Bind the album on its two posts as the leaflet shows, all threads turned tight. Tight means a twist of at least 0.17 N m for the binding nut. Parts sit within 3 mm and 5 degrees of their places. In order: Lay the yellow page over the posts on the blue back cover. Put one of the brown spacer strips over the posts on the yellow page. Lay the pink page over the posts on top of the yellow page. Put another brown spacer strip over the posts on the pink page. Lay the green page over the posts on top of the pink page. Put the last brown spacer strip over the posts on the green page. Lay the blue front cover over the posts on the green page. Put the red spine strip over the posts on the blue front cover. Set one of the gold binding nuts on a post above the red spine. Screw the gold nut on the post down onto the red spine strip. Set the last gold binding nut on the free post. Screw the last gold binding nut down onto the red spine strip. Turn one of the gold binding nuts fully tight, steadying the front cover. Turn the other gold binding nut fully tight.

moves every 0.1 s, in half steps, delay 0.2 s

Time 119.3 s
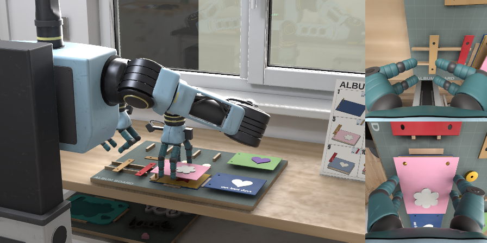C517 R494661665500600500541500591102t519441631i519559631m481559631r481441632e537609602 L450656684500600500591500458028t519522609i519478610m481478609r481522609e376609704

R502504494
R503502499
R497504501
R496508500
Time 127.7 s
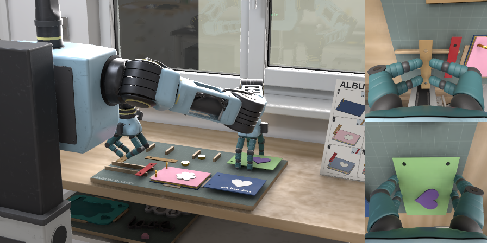C517 R551666691500600500542500591103t519441632i519560632m481560632r481441631e535604616 L462658679500600500590500457010t519512609i519486609m481487609r481513609e392609700

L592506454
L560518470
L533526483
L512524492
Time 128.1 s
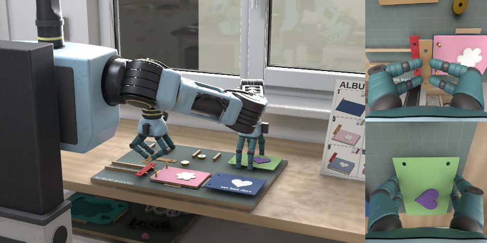C517 R551666691500600500542500591103t519441632i519560632m481560632r481441631e535604616 L480658671499600501590501457010t519512609i519487609m481487609r481513609e408608691

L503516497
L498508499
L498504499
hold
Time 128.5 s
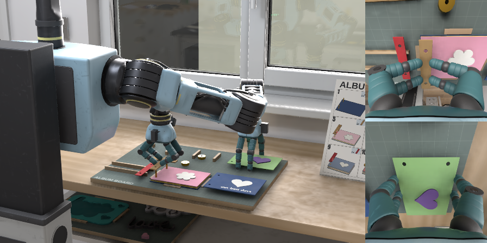C517 R551666691500600500542500591102t519441632i519560632m481560632r481441631e535604616 L483662669500600501590500457010t519512609i519487609m481487609r481513609e409609689

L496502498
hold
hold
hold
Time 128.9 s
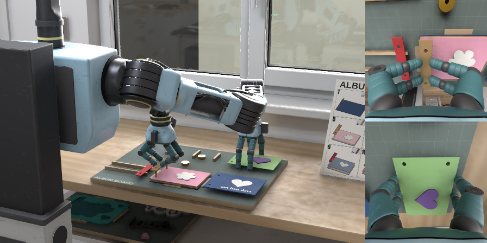C517 R551666691500600500542500591102t519441632i519560632m481560632r481441631e535604616 L483662669500600501590500457010t519512609i519487609m481487609r481513609e409609689

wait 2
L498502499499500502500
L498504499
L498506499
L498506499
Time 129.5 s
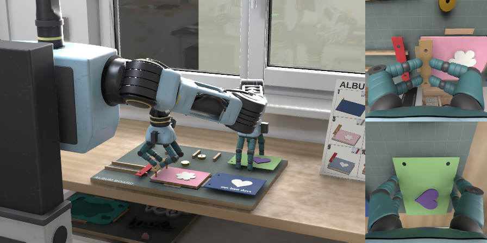C517 R551666691500600500542500591103t519441632i519560632m481560632r481441631e535604616 L483663669499600501590501457010t519512609i519487609m481487609r481513609e409609689

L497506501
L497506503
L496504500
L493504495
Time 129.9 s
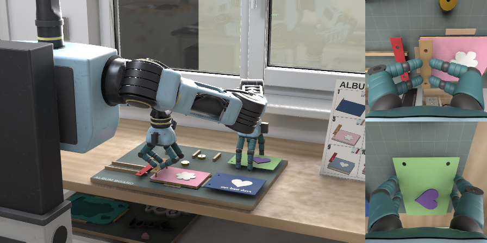C517 R551666691500600500542500591102t519441632i519560632m481560632r481441631e535604616 L483664670499600501590501457010t519512609i519487609m481487609r481513609e409610689

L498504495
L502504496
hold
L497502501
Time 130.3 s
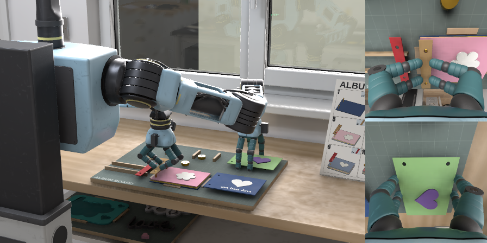C517 R551666691500600500542500591102t519441632i519560632m481560632r481441631e535604616 L483665669499600501590501457010t519512609i519487609m481487609r481513609e409610689

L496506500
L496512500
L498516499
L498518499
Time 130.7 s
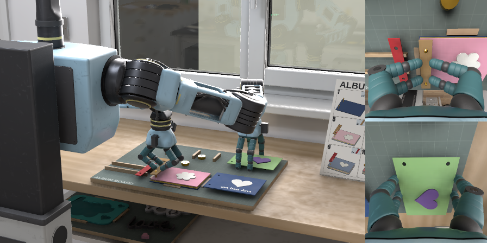C517 R551666691500600500542500591103t519441632i519560632m481560632r481441631e535604616 L483666669499600501590501457010t519512609i519486609m481487609r481513609e409610689

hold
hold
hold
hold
